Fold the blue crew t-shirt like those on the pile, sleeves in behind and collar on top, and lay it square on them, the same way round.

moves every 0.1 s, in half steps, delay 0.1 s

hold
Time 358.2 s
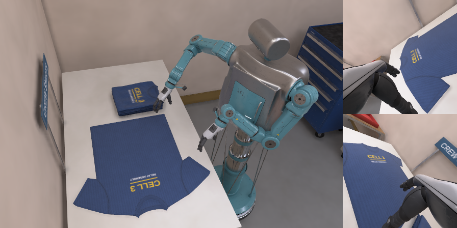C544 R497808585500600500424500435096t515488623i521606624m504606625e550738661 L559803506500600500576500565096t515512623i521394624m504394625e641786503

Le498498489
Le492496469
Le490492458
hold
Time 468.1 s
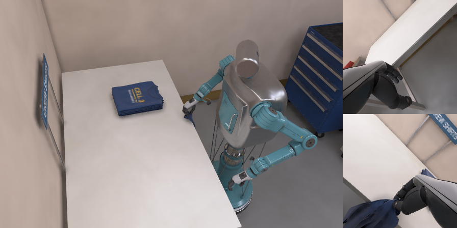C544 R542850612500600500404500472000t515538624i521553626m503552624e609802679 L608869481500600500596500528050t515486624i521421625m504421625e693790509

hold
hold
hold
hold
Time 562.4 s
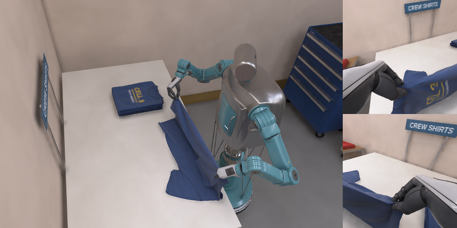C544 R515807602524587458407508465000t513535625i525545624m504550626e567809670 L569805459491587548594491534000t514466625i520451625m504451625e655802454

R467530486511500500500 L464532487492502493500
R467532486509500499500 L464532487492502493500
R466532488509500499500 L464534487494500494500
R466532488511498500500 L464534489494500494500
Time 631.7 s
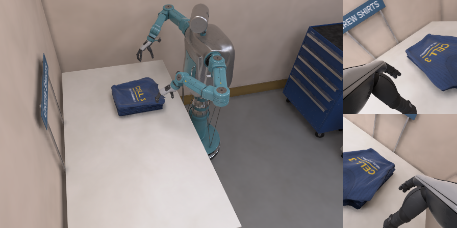C544 R461812723513598486406508467078t515502625i521593627m504597626e500755808 L499813608501598520595493530078t515498625i521407626m504404626e575757554

R490542473510506508500t500508499i500493499m500488500 L481542523487494500500t500491500i500507499m500511500
R489548471510506508500t500508500i500490500m500488500e443498452 L480548527487494500500t500496500i500510500m500512500
R488550468509506510500t500504500m500495500 L477550528487494502500t500497500i500509500m500505500
R488550468509506510500t500503500i500496500m500496500 L477550528487494502500t500498500i500504500m500504500
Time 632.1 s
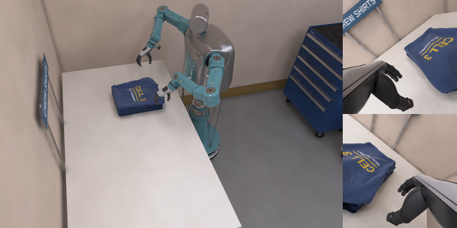C544 R458822717507599492404504471058t515511625i521583626m504584626e488755799 L495822613501599511594496534059t516491625i521417626m504416625e560761557

R490552469512506508500t500501500i500500499m500499500 L477550528487494502500i500502500
R490552469510506508500t500507499i500497499m500496499 L480552527487494502500t500498500
R493554472508504507500t500500499i500499500m500499500 L481552523489496500500t500500499i500502500
R495552477504502506500t500506499i500494500m500497499 L484552520494498500500t500494499i500505499m500503499
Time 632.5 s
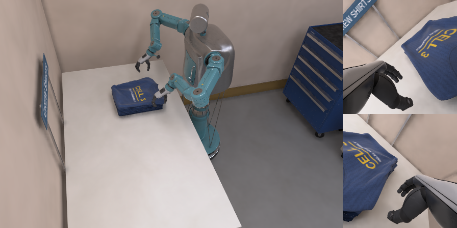C544 R456833711501600499403501475051t515515624i521581625m504581625e478759787 L490833618500600502592499538056t516489625i521419626m504418626e546768563

R498548482t500497500i500501500m500501500e479522465 L488550517t500499500i500501500m500501500e471526522
R498544487 L491546514i500498500e479522516
R500540489500500500500 L495538509e486520514
R501532492 L495530507e490516511
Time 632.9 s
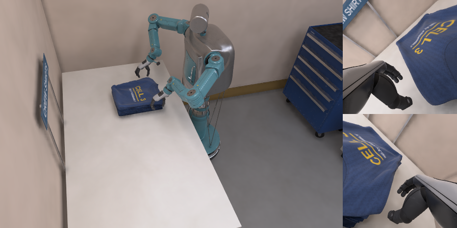C544 R455842708500600500403500476054t515513624i521581625m504582625e475764781 L488843621500600501592500538054t515488625i521419626m504419626e541773566

R501518496 L497518503
L499508502500500500500
R500500500
hold
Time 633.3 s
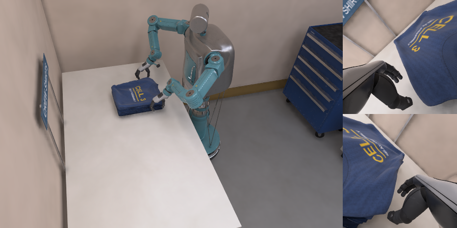C544 R456845707500600500403500476054t515512624i521581625m504582625e475765780 L488845621500600500592500538054t515488625i521419626m504419626e541774567

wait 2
R499498496 L499500504
R501496492 L497500508
R499494491 L497502509
R501494490 L497502509
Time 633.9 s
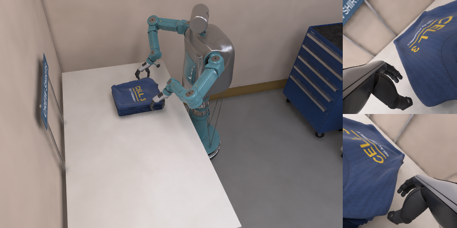C544 R456844706500600500403500476054t515512624i521581625m504582625e474765779 L487845622500600500592500538054t515488625i521419626m504419626e540775568

R501494490 L496500511
R502494488 L496500511497500501500
R500494489 L498500512
R500496489 L498500512
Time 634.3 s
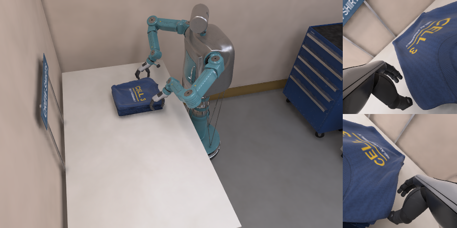C544 R456843704500600500403500476054t515512624i521581625m504582625e473765777 L487845624500600500592500538054t515488625i521419626m504419626e537776570

R502498488 L497500509
R504498489 L497500509
R504498489 L496500511
R504500489 L496498511
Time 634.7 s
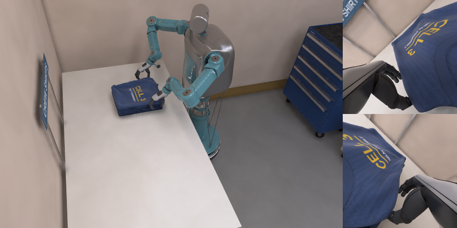C544 R456842702500600500403500476054t515512624i521581625m504582625e472765775 L486845626500600499592501538054t515488625i521419626m504419626e536776571

R502500488 L497498509
R502500488 L497498509
R502498488 L498500512
R504498489 L498500512
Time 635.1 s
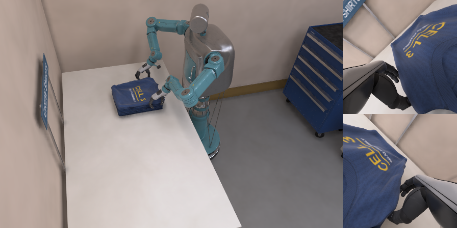C544 R457842699500600500403500476054t515512624i521581625m504582625e471766772 L485845629500600499592501538054t515488625i521419626m504419626e534777573

R503500491 L497498509
R503500492 L496498505
L499500504
L499500502
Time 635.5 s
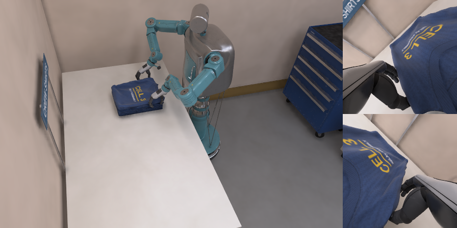C544 R457842697500600500403500476054t515512624i521581625m504582625e471766771 L485845630500600499592501538054t515488625i521419625m504419626e533777574

hold
hold
R501500498
R501500496 L499500504
R502500494 L498498506
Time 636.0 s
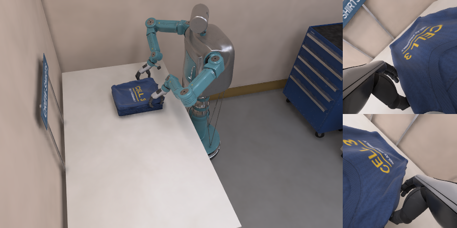C544 R457842697500600500403500476054t515512624i521581625m504582625e471766771 L485845631500600499592501538054t515488625i521419625m504419626e532777574

R501500492 L497498508503502499500
R501500490502500501500 L497498508
R503498491 L497498508
R502498494 L499498510
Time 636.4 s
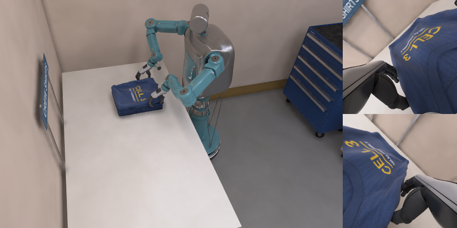C544 R458842695500600501403500476054t515512624i521581625m504582625e470767768 L484844632500600500593500538054t515488625i520419625m504419626e532777575

hold
R501500498
R501500498
hold
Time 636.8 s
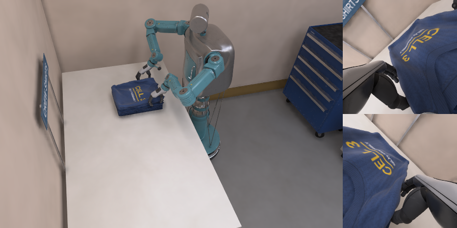C544 R458842695500600501403500476054t515512624i521581625m504582625e470767768 L484844633500600500593500538054t515488625i521419625m504419626e531778575

hold
hold
R497500508e500490506 L503500492
R497500516 L506500483
R494500523 L509500476e517488483
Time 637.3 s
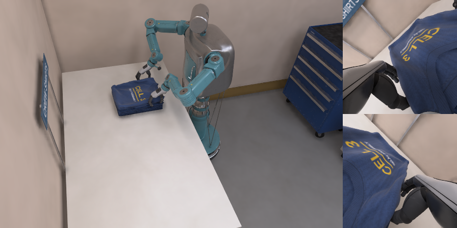C544 R458842696500600500403500475054t515512624i521581625m504582625e470765769 L485844631500600500593500538054t515488625i521419625m504419626e533777574

R494500530 L510500472
R492498533 L511498468
R492496535499498497500 L512496466
R492492535 L512494466
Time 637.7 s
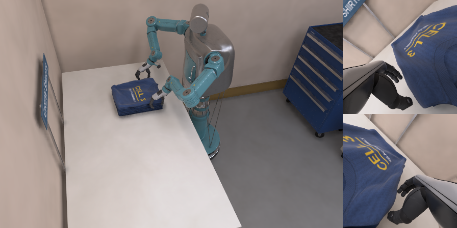C544 R456841703500600500403500475054t515512624i521581625m504582625e473764776 L487844625500600501593500537054t515488625i521419625m504419626e538775569

R492490533500500500500 L511490468
R494488530 L510486472
R495486526 L509484474498498499500
R496486522 L509486480
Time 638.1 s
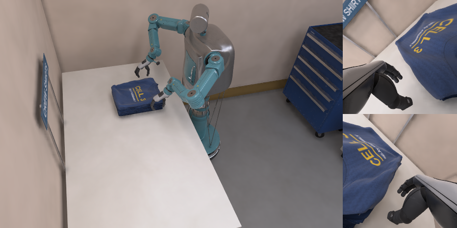C544 R455839709500600500403500475054t515512624i521581625m504582625e476762783 L489841619500600500593500538054t515488625i521419625m504419626e544772565

R498488518 L507488486
L503492491
hold
hold
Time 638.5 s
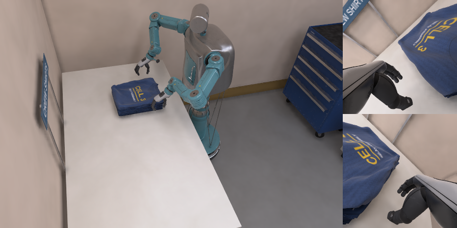C544 R455837711500600500403500475054t515512624i521581625m504582625e478761786 L490839617500600500592500538054t515488625i521419625m504419626e546771563

hold
R502488507499500497500t500495500i500505500m500505500 L504488495502502501500t500505500i500494500m500494500e509486493
R504476512497498497500t500489500i500511500m500511500 L508476490504502501500t500511500i500489500m500488500e520478486
R507466515495498496500t500484500i500514500m500515500 L514466486506502500500t500516500i500485500m500484500e533472480
R508462518493496495500t500484500i500516500m500517500 L514460484509504499500t500516499i500484499m500483499
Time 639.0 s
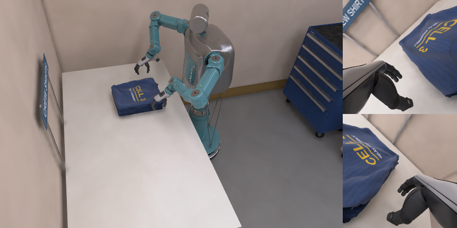C544 R455834713502600499403501474069t515505624i521589625m504589625e481759790 L491836616500600502593500537070t515495625i521410626m504410626e550767561

R509456522492496493500t500486499i500511500m500514500 L516452480511504500500t500514498i500487499m500486500
R510452527492496493500 L518448479511504500500i500492499
R510448525492496493500i500503499e545478548 L519446477511506500500
R510446525492496493500e546480544 L520444475513506498500
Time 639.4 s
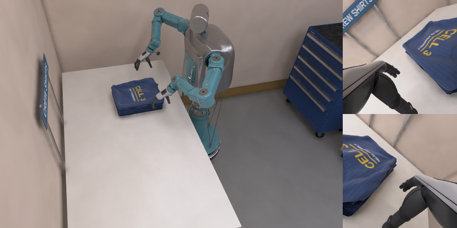C544 R457825718506600493404504471096t515489623i521603625m504606625e489755799 L495826612500600509594497534096t515512623i521394624m504394626e562761556

R510448527492494493500 L520444475513504498500
R510450527490494492500i500503499 L517446476511504500500
R511454523492496493500 L516450480511506500500
R510458520492496493500 L515456482509504499500
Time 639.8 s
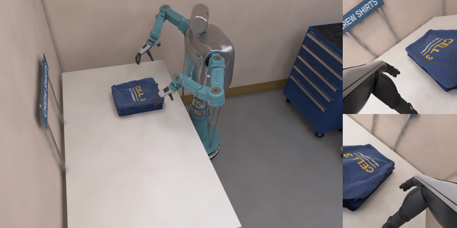C544 R460814723512598487406507467096t515488623i521604625m504606625e499754808 L498814607501598517595494530096t515512623i521396625m504394626e575757554

R507464517496498494500 L512464483507502498500
R503472514497498497500 L510472489504502499500
R504486508 L505482493
R501494503499500497500 L501494496
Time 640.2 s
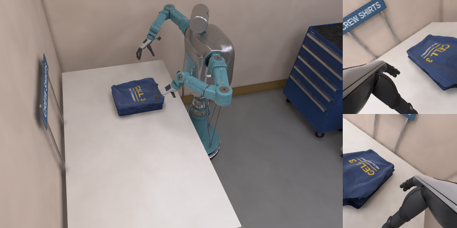C544 R461807726515598484407508465096t515488623i521606624m504606625e505755811 L501807604502598522596492528096t515512623i521396625m504394626e581756554

L501500498501500498500
hold
hold
hold
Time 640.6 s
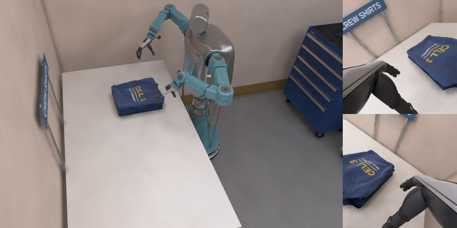C544 R461807726516597483407509465096t515488623i521606624m504606625e505755811 L501807604502597522596491528096t515512623i521396625m504394626e582756554

hold
hold
hold
hold
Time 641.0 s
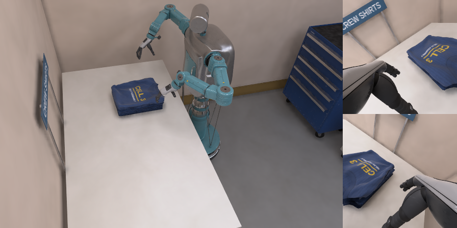C544 R461807726516597483407509466096t515488623i521606624m504606625e505755811 L501807604502597522596491528096t515512623i521396625m504394626e582756554

hold
hold
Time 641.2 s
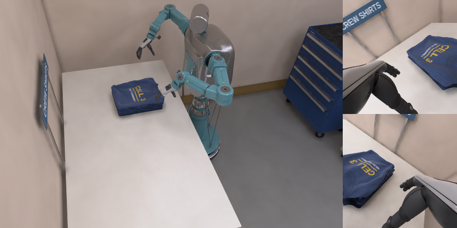C544 R461807726516597483407509466096t515488623i521606624m504606625e505755811 L501807604502597522596491528096t515512623i521396625m504394626e582756554

hold
hold
hold
hold
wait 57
done
